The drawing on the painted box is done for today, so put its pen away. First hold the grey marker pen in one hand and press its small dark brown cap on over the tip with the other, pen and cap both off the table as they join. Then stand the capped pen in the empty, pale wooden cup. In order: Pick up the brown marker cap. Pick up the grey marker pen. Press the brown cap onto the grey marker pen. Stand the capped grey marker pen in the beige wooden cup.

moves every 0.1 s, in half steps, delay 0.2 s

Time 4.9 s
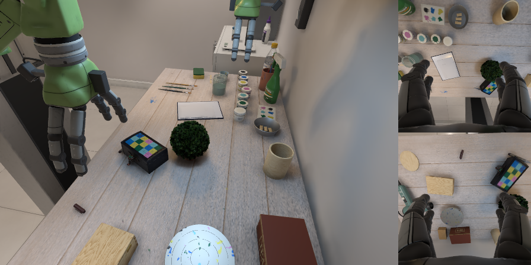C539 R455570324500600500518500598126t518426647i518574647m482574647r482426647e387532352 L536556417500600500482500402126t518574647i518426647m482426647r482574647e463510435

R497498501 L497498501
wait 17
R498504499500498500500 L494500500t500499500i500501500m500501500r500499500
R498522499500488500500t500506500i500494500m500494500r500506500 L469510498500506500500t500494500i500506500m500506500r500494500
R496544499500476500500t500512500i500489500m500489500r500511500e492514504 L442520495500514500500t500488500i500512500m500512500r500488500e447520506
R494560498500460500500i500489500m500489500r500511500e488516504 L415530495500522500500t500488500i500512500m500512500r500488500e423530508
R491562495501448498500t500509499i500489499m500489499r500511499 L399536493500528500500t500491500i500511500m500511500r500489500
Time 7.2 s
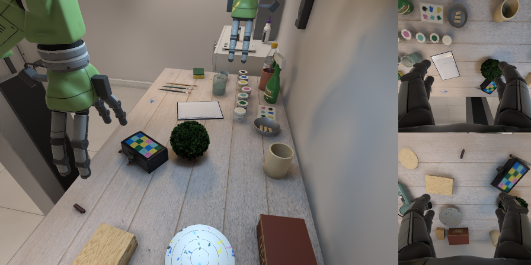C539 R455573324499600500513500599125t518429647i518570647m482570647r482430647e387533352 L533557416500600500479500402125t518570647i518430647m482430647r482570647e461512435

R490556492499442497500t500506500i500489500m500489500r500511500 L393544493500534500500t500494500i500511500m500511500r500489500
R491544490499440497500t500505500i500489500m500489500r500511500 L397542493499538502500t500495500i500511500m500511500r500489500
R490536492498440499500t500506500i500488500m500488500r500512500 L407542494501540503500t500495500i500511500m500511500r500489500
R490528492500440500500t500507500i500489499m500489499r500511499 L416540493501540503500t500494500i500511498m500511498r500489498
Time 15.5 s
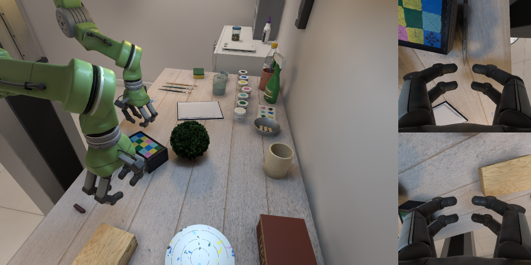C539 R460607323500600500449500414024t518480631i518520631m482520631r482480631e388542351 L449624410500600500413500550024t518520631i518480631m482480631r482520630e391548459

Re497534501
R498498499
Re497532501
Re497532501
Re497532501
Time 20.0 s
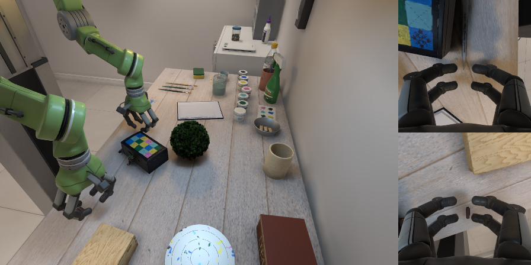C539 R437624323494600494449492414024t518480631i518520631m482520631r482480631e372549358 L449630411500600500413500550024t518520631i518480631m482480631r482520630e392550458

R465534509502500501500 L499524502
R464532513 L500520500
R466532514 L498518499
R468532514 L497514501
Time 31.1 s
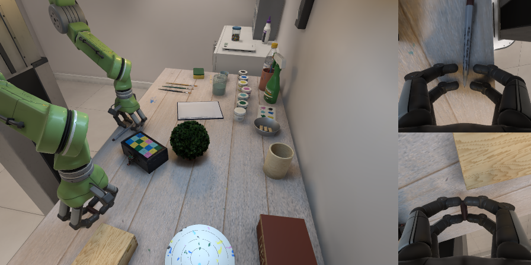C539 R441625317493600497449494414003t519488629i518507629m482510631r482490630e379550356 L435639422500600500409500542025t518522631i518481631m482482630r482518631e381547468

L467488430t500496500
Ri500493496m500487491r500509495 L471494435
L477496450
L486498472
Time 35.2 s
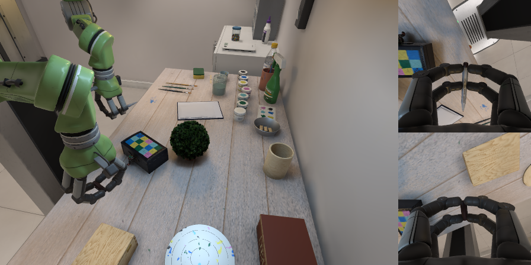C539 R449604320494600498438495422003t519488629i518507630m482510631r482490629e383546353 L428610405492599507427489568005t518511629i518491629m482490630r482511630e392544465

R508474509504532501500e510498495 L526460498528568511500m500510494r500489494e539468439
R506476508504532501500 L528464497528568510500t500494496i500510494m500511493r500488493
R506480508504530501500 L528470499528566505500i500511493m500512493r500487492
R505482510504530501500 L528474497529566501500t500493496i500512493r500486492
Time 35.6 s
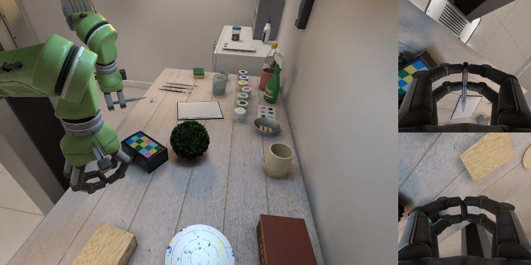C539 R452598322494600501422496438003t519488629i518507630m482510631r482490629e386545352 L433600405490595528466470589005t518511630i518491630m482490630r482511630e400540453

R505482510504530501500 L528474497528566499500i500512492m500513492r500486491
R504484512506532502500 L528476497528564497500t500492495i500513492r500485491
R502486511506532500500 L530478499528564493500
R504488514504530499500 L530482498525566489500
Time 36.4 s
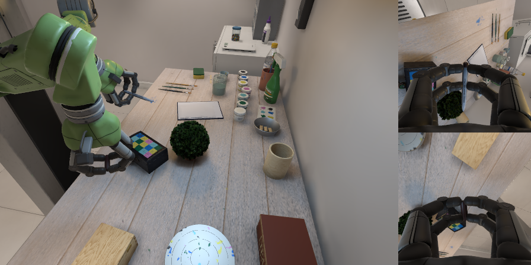C539 R454591326495599510403497477003t519488629i518507630m482510631r482490629e388545351 L448590404535576554542435564005t518511630i518491629m482490629r482511630e404538444

R504492525504530499500 L538490494516566478500
R507494530504530499500 L539492492513566475500
R507494534505530497500 L539494490510566472500
R509494541505530497500 L541494484506568470500
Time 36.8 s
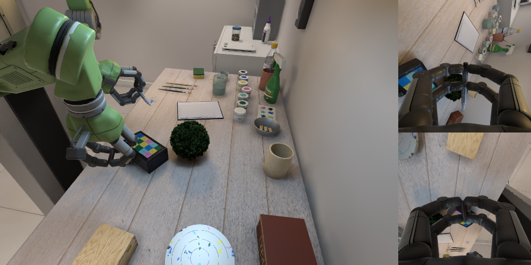C539 R456590330498599514400498499003t519488629i518507630m482510631r482490629e388546351 L456587403567563540554422531004t518511630i518491629m482490629r482511630e401550454

R512494551504530499500 L542496476503568472500
R514496558504524499500 L537500464500562475500
R514496558503514499500 L527504450499550478500
R514498551503506499500 L517506444497534484500
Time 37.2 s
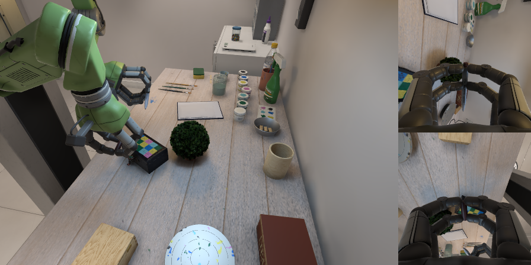C539 R458589338502599517402499521003t519488629i518507630m482510631r482490629e387548352 L466585398589546506546411503004t518511630i518491629m482490629r482511630e399550470

R512498540 L505506447
R506498525 L500506462
R502498511 L498502480
hold
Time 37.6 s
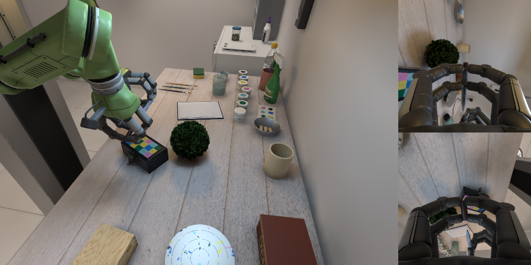C539 R461589348504598518404499528003t519488629i518507630m482510631r482490629e387550352 L470585388592536484535407493004t518511630i518491629m482490629r482511630e398550471

hold
hold
hold
R500500506503502499500
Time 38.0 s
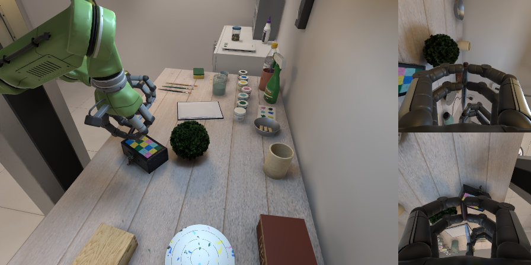C539 R462588350504598518404499527003t519488629i518507630m482510631r482490629e387550352 L470586384592536483535407494004t518511630i518491629m482490629r482511630e398550469

R500502513
R501502517
R501500522
R502500524 Lr500484490
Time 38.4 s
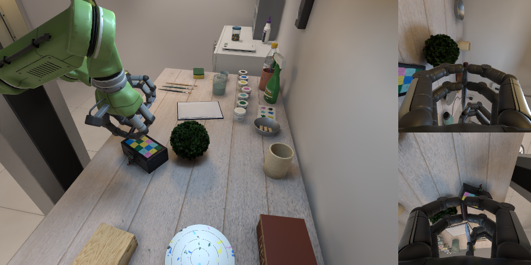C539 R462589352504598519404499528003t519488629i518507630m482510631r482490629e387550352 L470586385592536483535407494004t518511630i518491629m482490629r482511630e398550470

R501502523
R501502517
R500500513
R501500509
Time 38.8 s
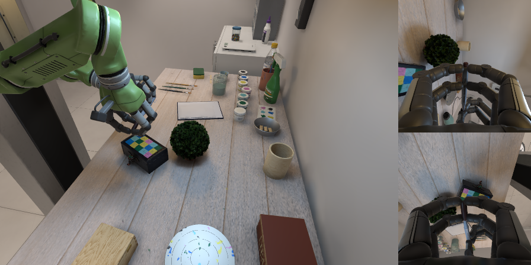C539 R463589356504598519404499528003t519488629i518507630m482510631r482490629e387551353 L470586385592536483535407494004t518511630i518491629m482490629r482511630e398550470

R500498506
R501496504
R501494503
R501492503
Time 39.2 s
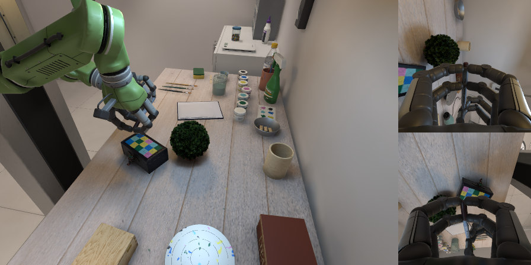C539 R463589358504598519404499528003t519488629i518507630m482510631r482490629e387551353 L470586385592536483535407494004t518511630i518491629m482490630r482511630e398550470

R502490501
R501492503496498501500
R501496504491496501500
R499498508487494502500m500482486r500513494
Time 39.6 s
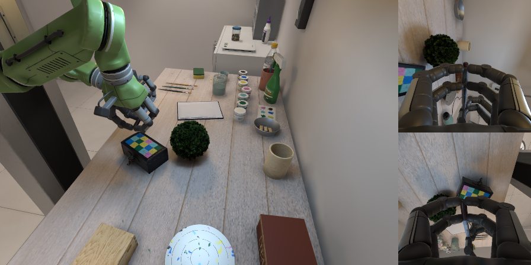C539 R463588358504598519404499528003t519488629i518507630m482510631r482490630e388550353 L470586385592536483535407494004t518511630i518491629m482491629r482511630e398550470

R501498511484494503500
R501498511484494503500
R501498511487494502500
hold
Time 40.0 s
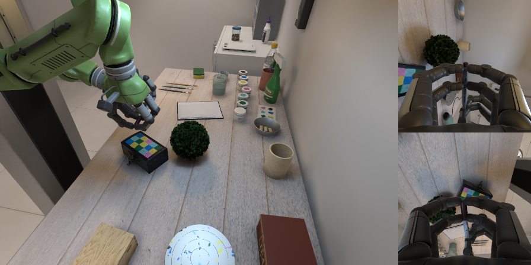C539 R464588359502599511403499525003t519488629i518507630m482510631r482490630e389549353 L470586385592536484536407494004t518511630i518491629m482491629r482511630e398550470

hold
R499498502498500499500
hold
Li500512493r500484488
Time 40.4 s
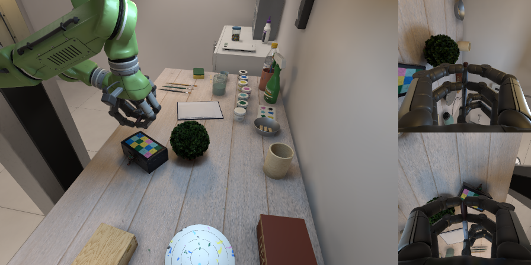C539 R464588360501600505403500522003t519488629i518507630m482510631r482490630e390549353 L470586385592536483536407494004t518511630i518491629m482490630r482511630e398550470

R499500504
R499500508
R499500515
R502498520
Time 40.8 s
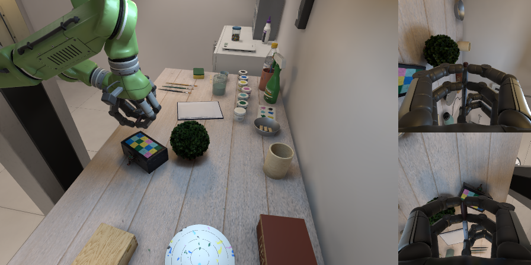C539 R464588360501600504403500522003t519488629i518507630m482510631r482490630e390549353 L470586385592536484536407494004t518511630i518491630m482490630r482511630e398550470

R502498520
R502498518
R501498515502500501500
R499498508
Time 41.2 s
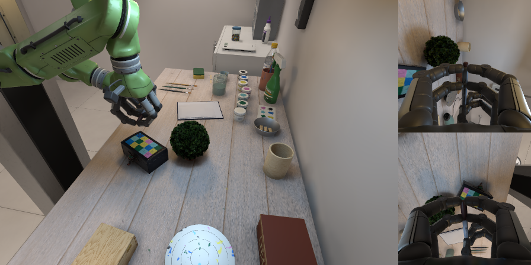C539 R464588362501600504403500523003t519488629i518507630m482510631r482490630e391549353 L470586386592536484535407493004t518511630i518491630m482490630r482511630e398550470

R497498503 Li500514491m500514491r500485491
R497498495t500507496i500487491m500485491r500515490
R497498491
hold
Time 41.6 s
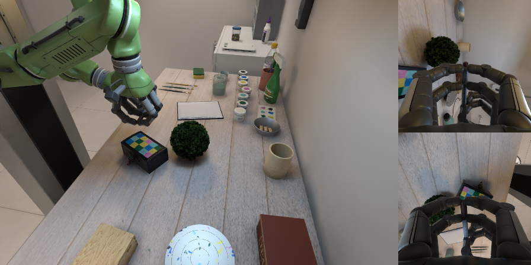C539 R464588363501600504403500523003t519488629i518507630m482509630r482489630e391549353 L470586386592536484536407494004t518511629i518491630m482490630r482511630e398550470

R497500497
hold
hold
hold
hold
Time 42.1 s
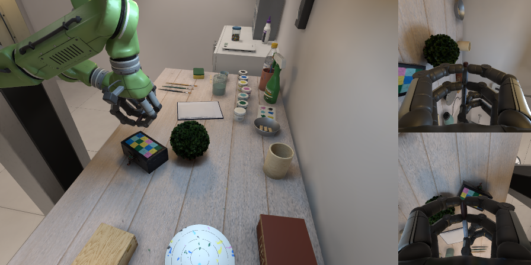C539 R464588361501600505403500523003t519488629i518507629m482509630r482490630e390549353 L470586385592536483536407494004t518511630i518491630m482490630r482511630e398550469

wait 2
R497500495
R498500493
R497502497
R499500502
R499500504
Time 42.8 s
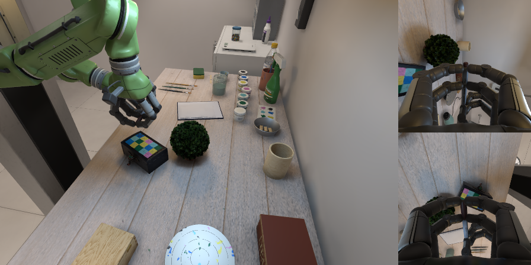C539 R464588360501600505403500523003t519488629i518507630m482509630r482490630e390549353 L470586385592536483535407494004t518511630i518491630m482490630r482511630e398550469

hold
hold
hold
R497500495
R496500488
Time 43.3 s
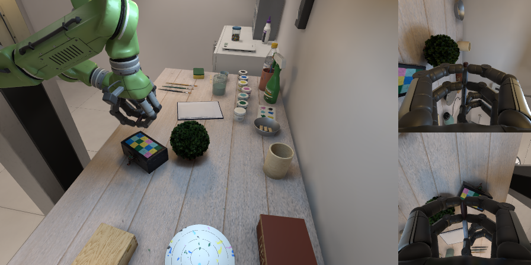C539 R464588361501600505403500523003t519488629i518507630m482509630r482490630e390549353 L470586385592536483535407494004t518511630i518491630m482490630r482511630e398550470

R494500479
R493500470
R491502465504502499500
R491502465511504498500
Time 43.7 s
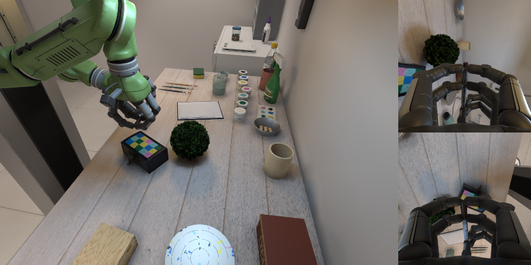C539 R464588358501600505403500523003t519488629i518507630m482509630r482490630e390549353 L470586385592536483535407494004t518511630i518491630m482490630r482511630e398550469

R491504470518508496500
R493504477523510495500
R496502488516508497500
hold
